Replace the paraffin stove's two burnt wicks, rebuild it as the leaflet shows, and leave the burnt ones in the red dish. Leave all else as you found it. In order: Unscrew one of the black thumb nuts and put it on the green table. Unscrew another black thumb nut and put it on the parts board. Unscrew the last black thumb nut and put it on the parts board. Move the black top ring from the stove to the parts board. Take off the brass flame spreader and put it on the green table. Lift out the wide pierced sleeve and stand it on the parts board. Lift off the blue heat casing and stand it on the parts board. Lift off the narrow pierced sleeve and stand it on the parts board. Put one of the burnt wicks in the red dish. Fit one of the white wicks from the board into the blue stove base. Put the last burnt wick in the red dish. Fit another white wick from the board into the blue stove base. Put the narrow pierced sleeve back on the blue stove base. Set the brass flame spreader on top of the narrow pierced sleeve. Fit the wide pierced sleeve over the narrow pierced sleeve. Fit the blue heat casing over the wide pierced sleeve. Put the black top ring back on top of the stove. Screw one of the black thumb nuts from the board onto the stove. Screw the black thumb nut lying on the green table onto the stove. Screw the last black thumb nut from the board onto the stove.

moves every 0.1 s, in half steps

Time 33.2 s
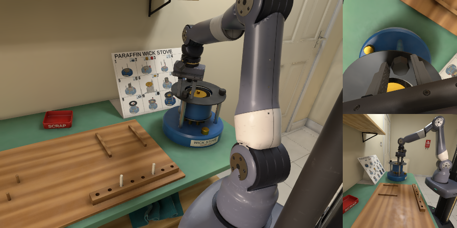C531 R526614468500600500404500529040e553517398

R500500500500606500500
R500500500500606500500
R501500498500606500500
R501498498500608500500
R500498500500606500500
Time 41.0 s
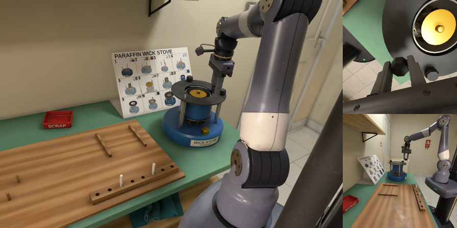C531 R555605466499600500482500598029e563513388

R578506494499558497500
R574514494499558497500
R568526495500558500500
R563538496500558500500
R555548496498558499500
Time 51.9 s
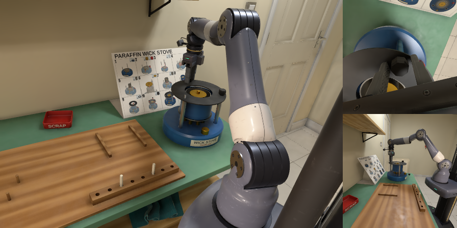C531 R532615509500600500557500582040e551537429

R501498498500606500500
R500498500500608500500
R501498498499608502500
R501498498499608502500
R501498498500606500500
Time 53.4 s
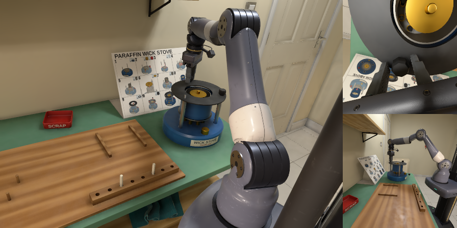C531 R532615510500600500449500414040e551537429

R499500497500582500500
R499498497500554500500
R500498500500526500500
hold
hold
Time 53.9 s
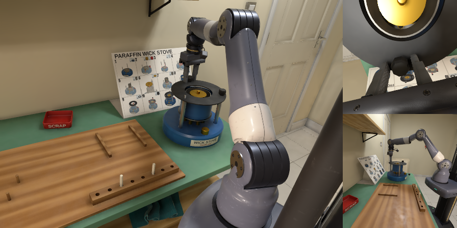C531 R532615510500600500423500436040e551537429

R501498498500500500481
hold
hold
hold
hold
hold
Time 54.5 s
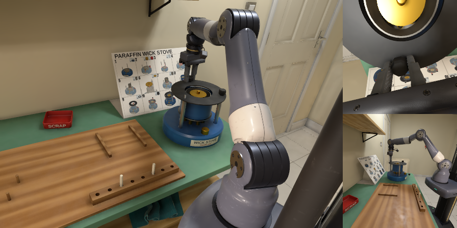C531 R532615510500600500423500437028e551537429

R501498498502454501492
R501498498502410501500
R501498498500396500500
R503498499500392500500
R503498499500392500500
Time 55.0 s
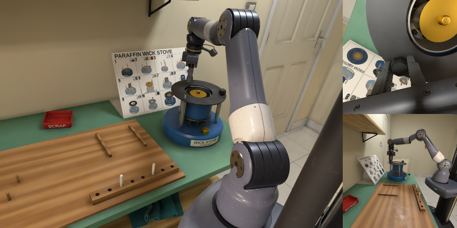C531 R532615509500600500497500400028e551537429

R503498499500392500500
R503498499500392500500
R503498499502394501500
R503498499502394501500
R503498499503392499500
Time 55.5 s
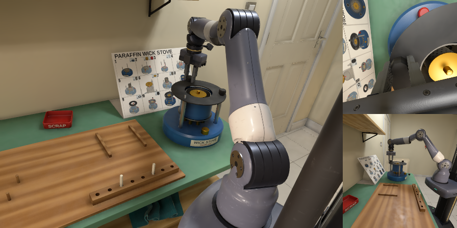C531 R532615509500600499584500446028e551537429

R503498499503394499500
R503498499500394500500
R503498499500394500500
R503498499500392500500
R503498499500392500500
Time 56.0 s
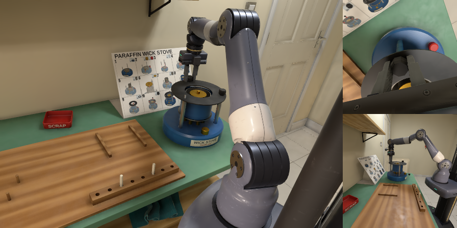C531 R532615509500600499590500543028e551537429

R501498498502394501500
R501498498502392501500
R501498498500392500500
R501498498501392498500
R501498498501392498500
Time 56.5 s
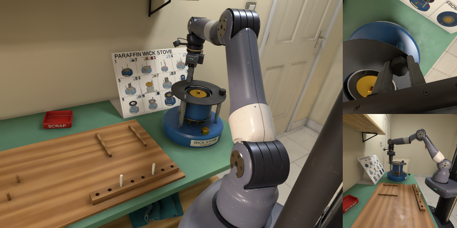C531 R532615509500600500511500599028e551537429

R501498498501392498500
R501498498502392501500
R501498498502392501500
R501498498503392499500
R501498498503392499500
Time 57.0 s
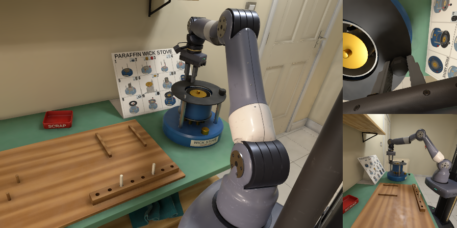C531 R532615510500600500420500560028e551537429

R501498498502396501500
R501498498500422500500
R501498498500446500512
R501498498500472500500
hold
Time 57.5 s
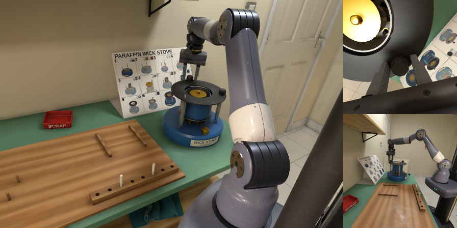C531 R532615510500600500400500509040e551537429

hold
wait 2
R501498498502546501500
R501498498502592501500
R501498498499606502500
R501500498499606502500
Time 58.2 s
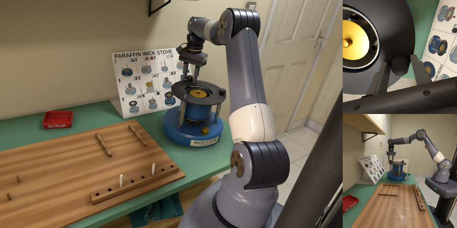C531 R532615510500600500420500560040e551537429

R501500498500608500500
R501498498500608500500
R499498497500606500500
R501498498500606500500
R501498498500608500500
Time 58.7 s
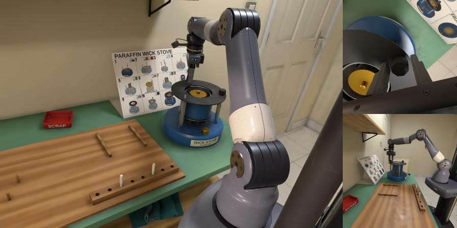C531 R532615509500600500509500600040e551537429

R501498498499608502500
R499498497499606502500
R501500498500608500500
R501500498500608500500
R501498498499606502500
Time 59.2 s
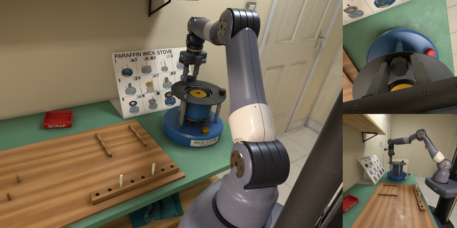C531 R532615509500600500590500543040e551537429

R501498498499606502500
R501498498500606500500
R499498497500608500500
R499498497500608500500
R501500498500608500500
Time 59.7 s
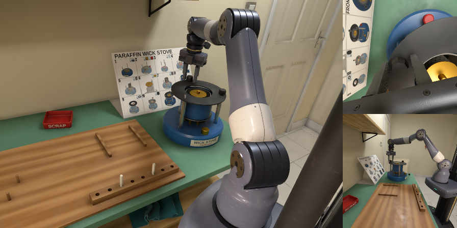C531 R532615509500600500583500445040e551537429

R501500498500606500500
R501498498499606502500
R501498498499606502500
R501498498500606500500
R501498498500606500500
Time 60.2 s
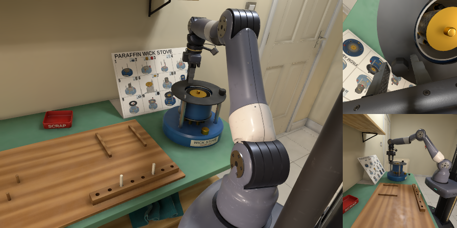C531 R532615509500600499497499400040e551537429

R501498498500608500500
R501498498500604500500
R499498497500578500500
R499498497500552500500
R500500500500526500500
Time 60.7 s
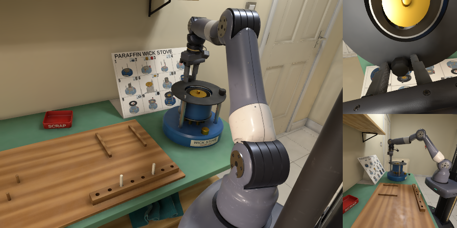C531 R532615509500600500425499434040e551537429

hold
R501498498
R502498497500500500481
hold
hold
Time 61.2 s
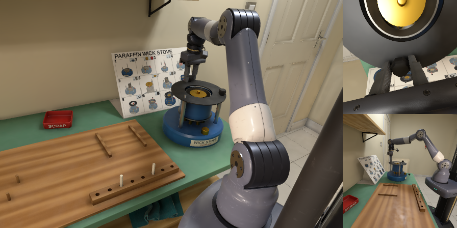C531 R532615509500600499423499437029e551537429

hold
R500498500
R500498500501500498492
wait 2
R500498500502454501500
R500498500502408501500
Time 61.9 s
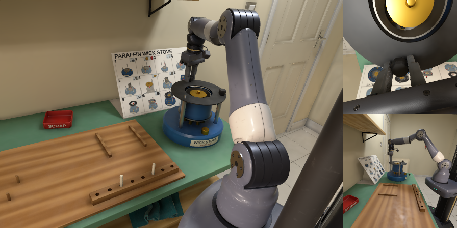C531 R532615509500600499440499420028e551537429

R500498500503394499500
R500498500503394499500
R501498498502392501500
R501498498502392501500
R501498498503394499500
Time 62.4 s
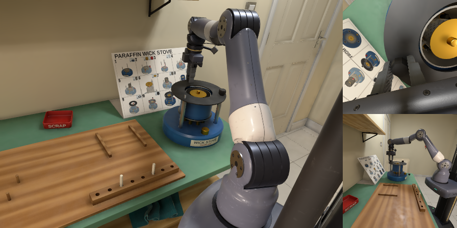C531 R532615510500600499537499407028e551537429

R501498498503392499500
R501498498500394500500
R501498498500392500500
R501498498500392500500
R502498497500392500500
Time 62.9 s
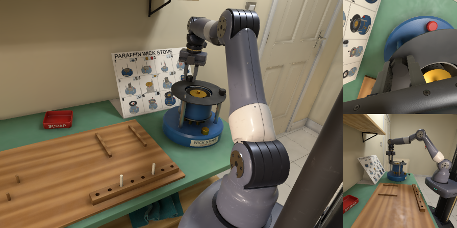C531 R532615510500600500599500483028e551537429

R502498497500392500500
R502498497500392500500
R502498497500394500500
R502498497500392500500
R502498497500392500500
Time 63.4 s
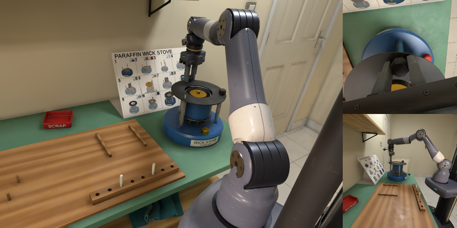C531 R532615510500600500566500575028e551537429

R502498497500392500500
R504498498500392500500
R504498498500392500500
R504498498500394500500
R504498498500392500500
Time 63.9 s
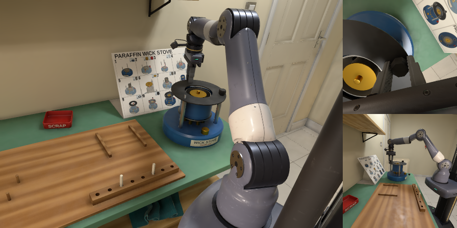C531 R532615509500600500469500595028e551537429

R503498499502392501500
R503498499502394501500
R503498499500392500500
R503498499502396501500
R503498499502420501500
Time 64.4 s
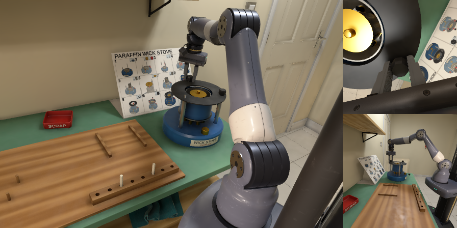C531 R532615509500600500404500527028e551537429

R503498499500448500512
R503498499502472501500
hold
R501498498500500500500
hold
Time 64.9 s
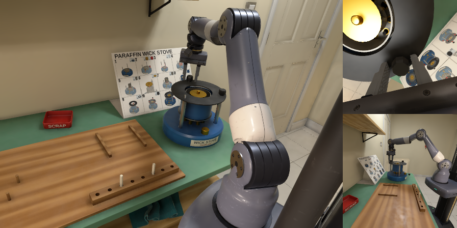C531 R532615509500600500400500510040e551537429

hold
hold
R501498498500546500500
R501498498500590500500
R499498497500606500500
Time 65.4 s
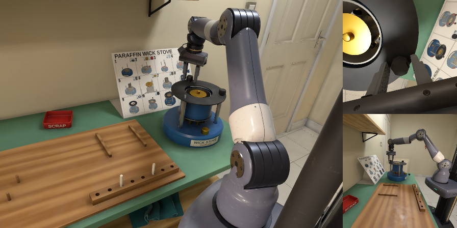C531 R532615509500600500414500552040e551537429

R499500497500608500500
R501500498500606500500
R501498498500608500500
R501498498500608500500
R500498500500608500500
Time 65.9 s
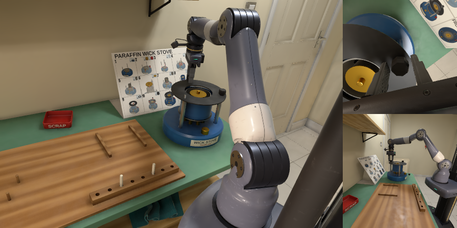C531 R532615509500600500499500600040e551537429

R500498500500608500500
R501498498499608502500
R502498497499608502500
R501500498500606500500
R499500497500606500500
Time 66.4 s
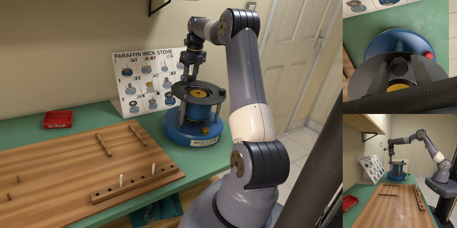C531 R532615510500600500585500553040e551537429

R499498497500608500500
R501498498500608500500
R501498498500606500500
R501498498499606502500
R501498498499606502500
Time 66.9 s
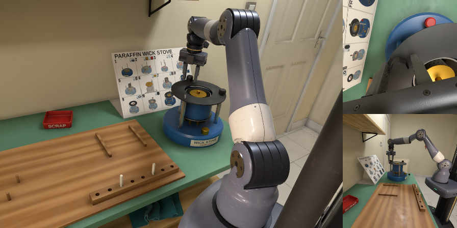C531 R532615509500600499589500454040e551537429

R501500498500606500500
R501498498500606500500
R499498497500608500500
R501498498500610500500
R500498500500608500500
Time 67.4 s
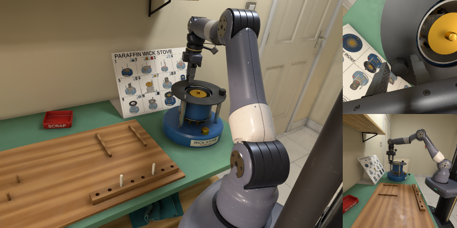C531 R532615509500600500506500400040e551537429

R500498500500606500500
R501500498500606500500
R501500498500604500500
R501498498500580500500
R501498498500552500500
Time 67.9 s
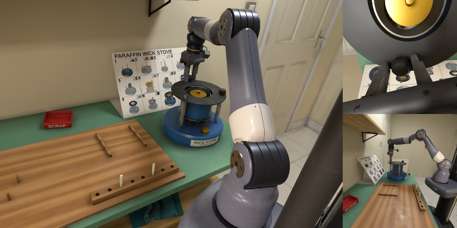C531 R532615510500600500427500431040e551537429

R499498497500526500500
hold
hold
R501498498500500500481
hold
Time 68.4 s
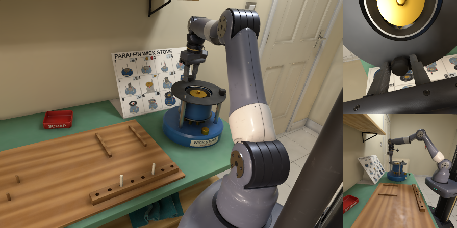C531 R532615510500600500422500437033e551537429

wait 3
R501500498500500500492
hold
hold
R501500498502454501500
R501498498502408501500
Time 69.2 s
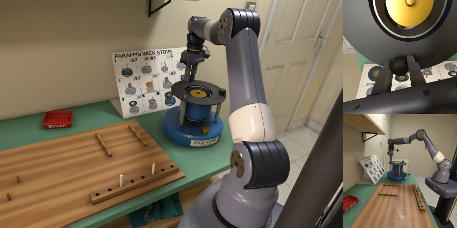C531 R532615509499600500440500420028e551537429

R501498498501394498500
R501498498501396498500
R501498498500394500500
R501498498502394501500
R501498498502392501500
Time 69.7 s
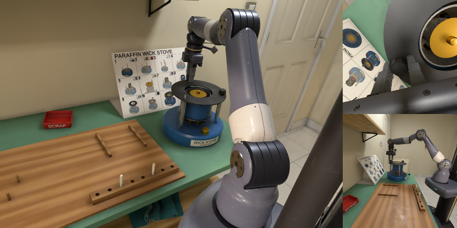C531 R532615509500600499535500406028e551537429

R501498498500394500500
R501498498502394501500
R501498498502394501500
R501498498500392500500
R501498498500394500500
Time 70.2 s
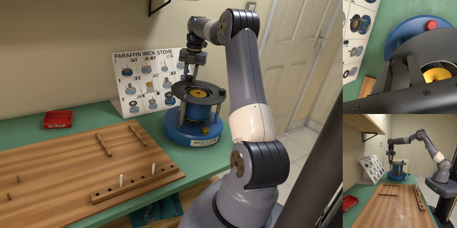C531 R532615509500600499598500481028e551537429

R501498498502394501500
R501498498502394501500
R501498498500396500500
R501498498500394500500
R501498498502392501500
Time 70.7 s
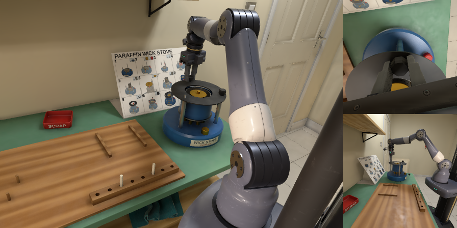C531 R532615509500600499568500574028e551537429

R501498498502394501500
R501498498500394500500
R501498498501394498500
R501498498503394499500
R501498498500394500500
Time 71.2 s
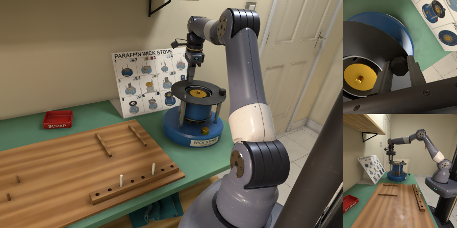C531 R532614509500600500474500596028e551537429

R501498498500392500500
R501498498502400501500
R501498498502432501500
R501496498500464500500
R501494498500484500500
